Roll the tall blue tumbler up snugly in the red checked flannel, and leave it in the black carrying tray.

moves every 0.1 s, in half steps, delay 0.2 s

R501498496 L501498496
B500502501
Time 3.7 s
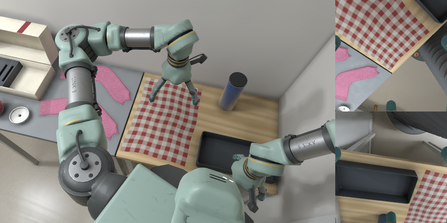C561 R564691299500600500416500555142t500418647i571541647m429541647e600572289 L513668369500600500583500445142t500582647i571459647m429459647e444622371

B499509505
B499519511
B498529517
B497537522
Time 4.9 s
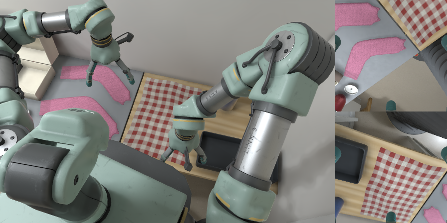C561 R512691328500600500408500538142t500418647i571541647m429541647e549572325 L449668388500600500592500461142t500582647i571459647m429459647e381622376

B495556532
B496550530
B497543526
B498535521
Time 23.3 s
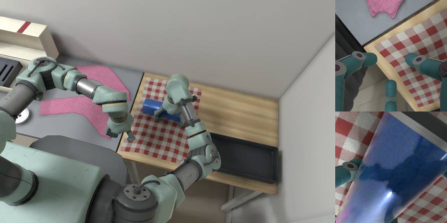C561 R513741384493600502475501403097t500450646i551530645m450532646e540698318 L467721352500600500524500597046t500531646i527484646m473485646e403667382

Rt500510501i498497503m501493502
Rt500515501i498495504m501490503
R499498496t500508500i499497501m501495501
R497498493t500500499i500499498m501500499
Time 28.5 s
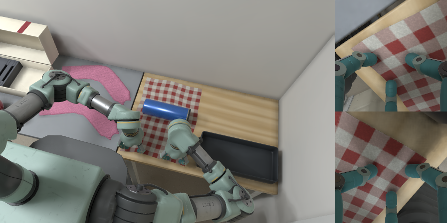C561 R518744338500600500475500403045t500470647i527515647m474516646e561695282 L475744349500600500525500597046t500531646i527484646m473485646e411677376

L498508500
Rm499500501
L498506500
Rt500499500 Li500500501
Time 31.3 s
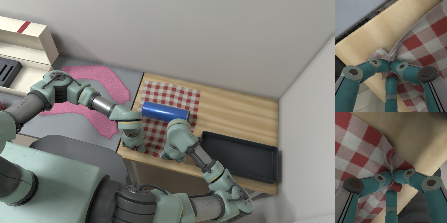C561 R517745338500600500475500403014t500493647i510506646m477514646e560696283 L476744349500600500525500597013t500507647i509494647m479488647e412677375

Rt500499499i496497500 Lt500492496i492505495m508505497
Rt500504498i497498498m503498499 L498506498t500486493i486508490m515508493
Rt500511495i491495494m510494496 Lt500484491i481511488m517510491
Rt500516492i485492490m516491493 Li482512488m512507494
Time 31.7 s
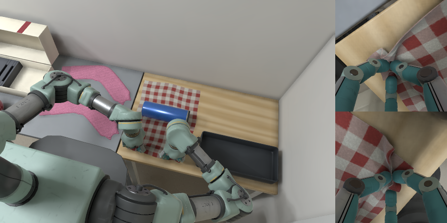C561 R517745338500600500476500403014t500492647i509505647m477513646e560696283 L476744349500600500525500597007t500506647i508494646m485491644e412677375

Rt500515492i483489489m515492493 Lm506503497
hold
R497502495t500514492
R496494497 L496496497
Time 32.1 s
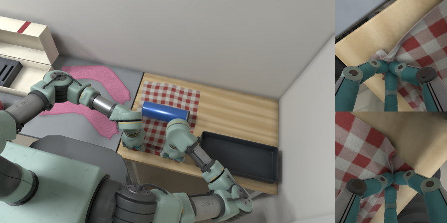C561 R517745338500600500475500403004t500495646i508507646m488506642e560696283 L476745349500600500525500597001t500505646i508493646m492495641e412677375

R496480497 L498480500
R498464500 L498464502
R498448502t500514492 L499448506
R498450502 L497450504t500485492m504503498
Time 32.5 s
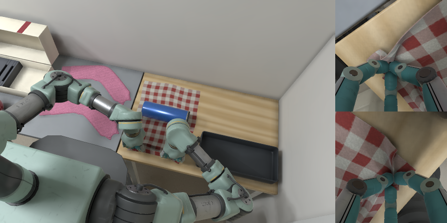C561 R517743338500600500475500403003t500496646i508508646m488506642e561694284 L477743349500600500525500597000t500505646i506492646m492495641e412676376

L497464504
hold
Li487514490
L498496498m505503497
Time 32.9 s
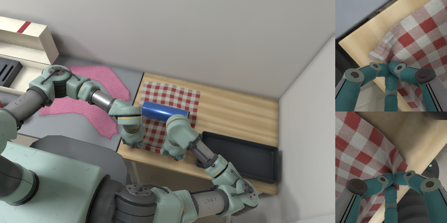C561 R517737338500600500476500403003t500496646i508508646m488506642e563690287 L477737350500600500525500597000t500504646i503492645m492495641e412672377

R498496498
Lt500485491
hold
R498496500
R497488504 L500488502
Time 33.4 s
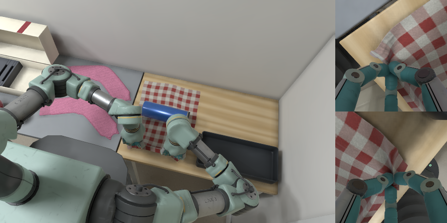C561 R517737338500600500476500403003t500496646i508508646m488506642e563690287 L477737349500600500525500597000t500504647i503492645m492495641e413672377

R499476508 L501476506
R499456518 L504456517
R502436527 L506438525
R506418543 L510420542
R510406556e509440566 L512408554
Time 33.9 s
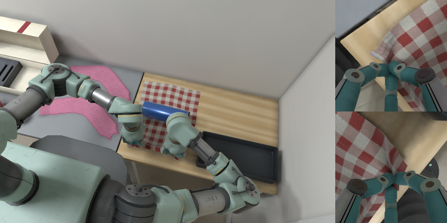C561 R517733340500600500476500403003t500496646i508508646m488506642e564686291 L477733351500600500525500597000t500504647i503492645m492495641e413668378

R514404571e502440573 L516406571
R516408583 L518410583
R521422596 L521422596
R523436606 L521436604
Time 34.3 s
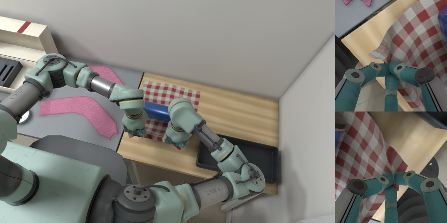C561 R520720349500600500475500403003t500496646i508508646m488506642e566677301 L480720360500600500525500597000t500504647i503492645m492495641e413657381

R524454613 L524456613
R526472617 L526476615
R525494611 L523496610
R522512602 L520512602
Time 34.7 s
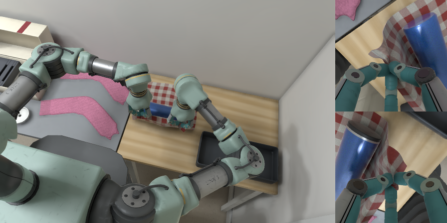C561 R524711365500600500476500403003t500496646i508508646m488506642e562671312 L484711376500600500525501597000t500504647i503492645m492495641e414649382

R519528590 L518528589
R517540579 L515540579
R513550564 L511550562
R509556550 L509556550
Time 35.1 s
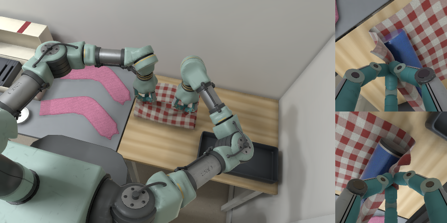C561 R528713382499600500476499403003t500496646i508508646m488506642e555674321 L488713392500600499525501597000t500504647i503492645m492495641e419649380

R505558535 L505558535
R503558523 L503558525
R502552516 L502554516
R503544510 L500546512
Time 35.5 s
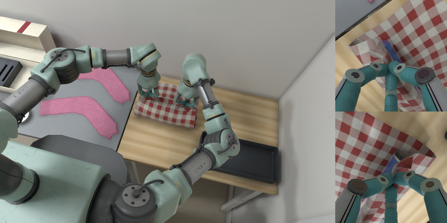C561 R530722390499600500476499403003t500496646i508508646m488506642e548681325 L490722400500600499525501597000t500504647i503492645m492495641e424655377

R498530500 L498532500
R494516483 L494516483
R489506462 L489504462
R484500445 L484500443e466518511
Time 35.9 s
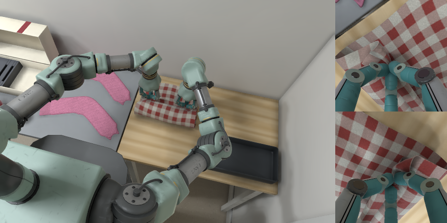C561 R530729392500600500476500403003t500496646i508508646m488506642e546686324 L491729402500600500525500597000t500504647i503492645m492495641e426658375

R482500431 L480498430
R481502424 L479500424i487514489
R481502422 L481500424
R481502424 L481500424
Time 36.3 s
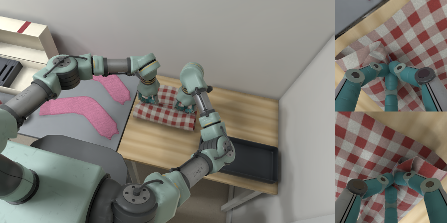C561 R528729384500600501476501403003t500496646i508508646m488506641e551686318 L488729394500600500525500597000t500504647i503492645m492496641e420660378

R482502431 L481500433
R484502443 L484500443m506503497
R488502460 L489500462
R493500477 L493498479
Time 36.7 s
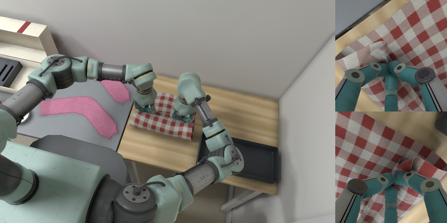C561 R526729374500600501476501403003t500496646i508508646m488506641e556686311 L486729383500600500525500597000t500504647i503492645m492496641e416662379

R495492489 L495490491
R498482498 L498480500
R498472500 L498468502
R498462500 L498460500
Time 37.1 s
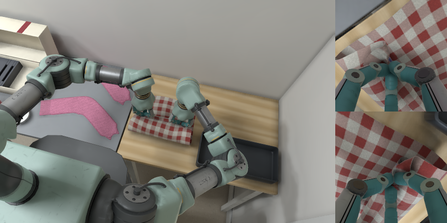C561 R525729370500600500476500403003t500496646i508508646m488506641e557685310 L485729380500600500525500597000t500504647i503492645m492496641e415661379

R498466498 L498466498
hold
hold
hold
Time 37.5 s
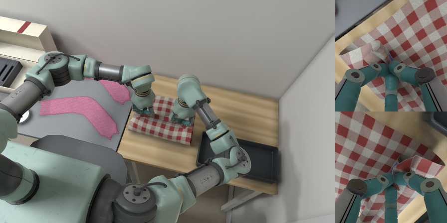C561 R525724370500600500475500403003t500496646i508508646m488506641e559681311 L485724380500600500525500597000t500504647i503492645m492496641e415658380

hold
R498494502 L498496502
R499490506t500507495i490491492m502499499 L497492506t500492494i493510493m501500499
R499482508t500489500i505499498m493504503 L499482508t500510499i509501499m491494503
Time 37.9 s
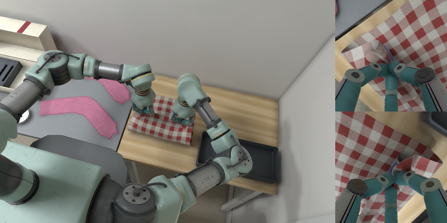C561 R525724370500600500476500403003t500496646i508508646m488506641e559681311 L485724381500600500525500597000t500504647i503492645m492496641e415658380

R499472506t500474501i518507501m485509505 L499472504t500522500i523493501m482489505
R495464493t500475501i521509501m483510505 L497464492t500527501i525489503m481489505
R489460476t500480501 L496462473i519490503m487492503
R475472446t500492500i508504501m495503501e519486482 L494474445
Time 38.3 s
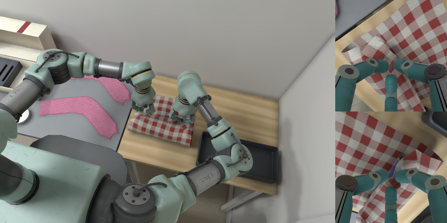C561 R525721372500600500476500403035t500475647i521512646m477513646e559678312 L485721381500600500525500597032t500524646i519488646m478487646e415656380

R465488422i502502500 L494488416
R455504405 L495504396
R452512398 L496510388
R454512409 L496512400
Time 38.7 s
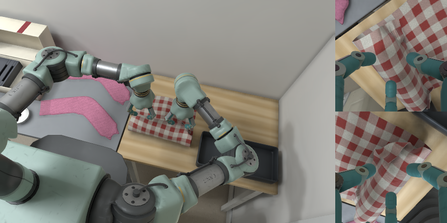C561 R521718362500600500476500403050t500467647i528517647m472516647e563676308 L485718371500600500525500597050t500533647i528483647m472484647e415655381

R462510426 L495510419
R475506452 L495506449
hold
hold
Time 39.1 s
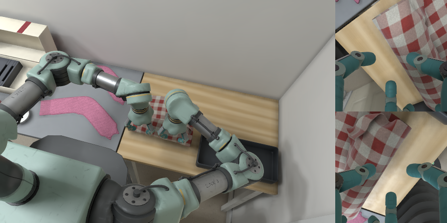C561 R515720350500600500475500403050t500467647i528517646m472516647e565676303 L484720358500600500525500597050t500533646i528483647m472483647e417658379

hold
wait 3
R498506498 L497506495
R498516498 L497516495
R498526498 L497526495
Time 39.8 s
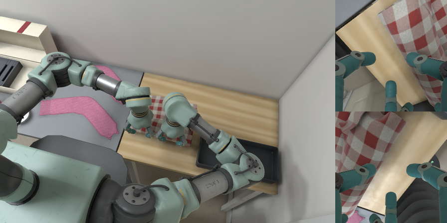C561 R514720349500600500476500403050t500467647i528517646m472516647e565677303 L484720357500600500525500597050t500533646i528483647m472483647e418659379

R496528499e487534490 L498528498
R498526502 L498528500
R497524504 L497526504
R501514510 L500516512
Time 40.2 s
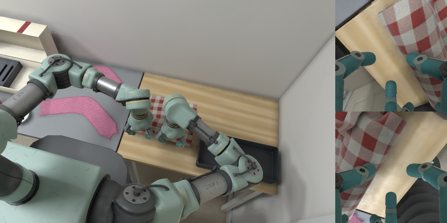C561 R514724349500600500476500403050t500467647i528517646m472516647e564681302 L484724356500600500525500597050t500533646i528483647m472483647e418661378

R503504521 L503506523
R507496535 L507496537
R511494550 L509494550
R513496563t500497501 L511494562t500503501
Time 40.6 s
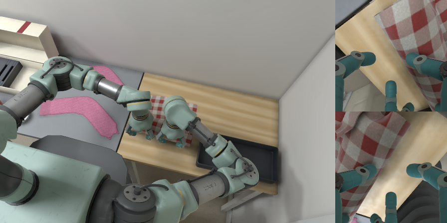C561 R515727351500600500476500403048t500469646i528517646m472516647e562682302 L485727358500600500525500597049t500531646i528483647m472483647e417662378

R514498569 L514498569
R514502571t500496501 L514502571t500504502
R514506569t500496501e470516540 L514508569e511504493
R514508569e466520538 L513510566
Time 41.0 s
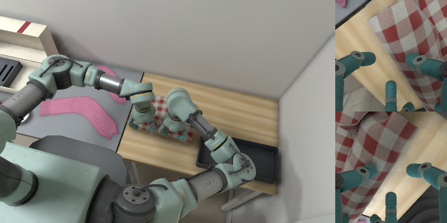C561 R517726360500600500476500403049t500468646i528517646m472516647e560682307 L487726368500600500525500597049t500532646i528483647m472483647e418660378

R515508567 L513510566
R513500566 L513504566
R513492564t500501500 L513496566
R513490566m499500500 L512490568t500499499i500501500
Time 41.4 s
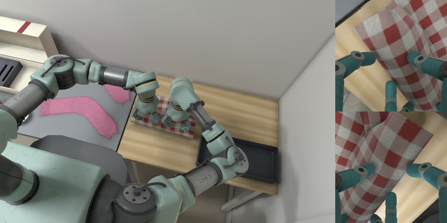C561 R520727371499600500476500403051t500465647i528517646m472517646e555684313 L490727378500600500525500597051t500535647i528483647m472483647e420660378

R514492569m498500500 L514492573t500498499m499501500
R516492571t500501499 L514494573i500502499
R516496571t500501500m498499501 L514498573i500503500
R514502569 L514506571i500503500m499502500
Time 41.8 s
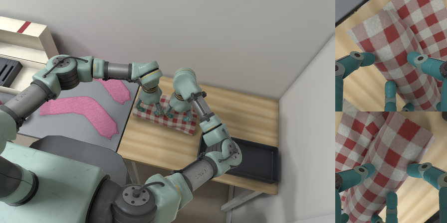C561 R522726381499600500476500403051t500466647i528517646m472517646e551683320 L492726388499600499525501597051t500534647i528482647m472482646e424658376

R513506564i501500501e449510545 L513510566
R510510554m498500501 L510512556m498500501
R508510540 L508508542
R505500525m498502501 L504496527i500499501
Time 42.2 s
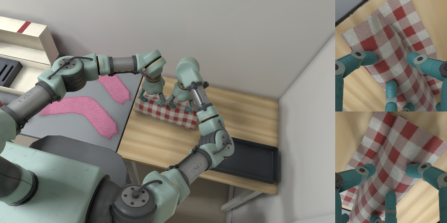C561 R525726392499600500476500403049t500467647i527516646m472515646e545683327 L495726399500600499525501597049t500533647i529485646m472485645e432657372

R501486510 L498480514i500498501m498498502
R497464495i503503502 L482460510
R493446481m499502501 L464442509
R489440464i501501500m501501500 L440444512m501500500
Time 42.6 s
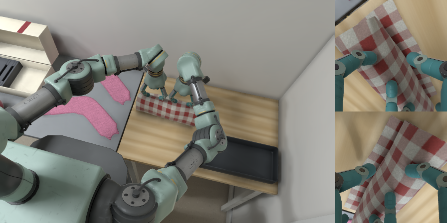C561 R526726397500600499476499403050t500467647i528516647m471516647e543682330 L496725404500600499525501597050t500533647i529484647m471484647e434655370

R485448451i499500499m501500499 L425454514
R485462449i499499499 L428468512
R488474456 L440478510
L461486505
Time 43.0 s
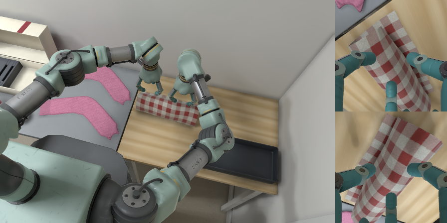C561 R525718392500600500476500403051t500467647i529517647m471517647e549677327 L488718407500600500525500597050t500533647i529484647m471484647e422651378

R496490485
hold
hold
hold
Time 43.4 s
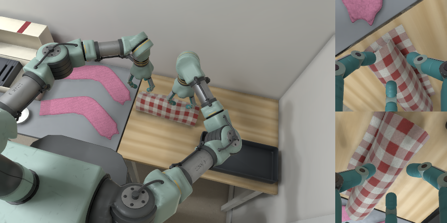C561 R524716388500600500476500403050t500467647i529516647m471517646e551675325 L482716408500600500525500597050t500533647i529484647m471484647e417650380

L496496497
hold
hold
L496496497
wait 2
R488500484t500492500i507504500m493504500 L484492498500494500500t500508500i507496500m493496500
R474506468t500483500i514508500m486508500 L470488500500488500500t500516500i514492500m486492500
R454514443t500477499i521512500m480512500 L447480505500476500500t500523500i520488500m480488500
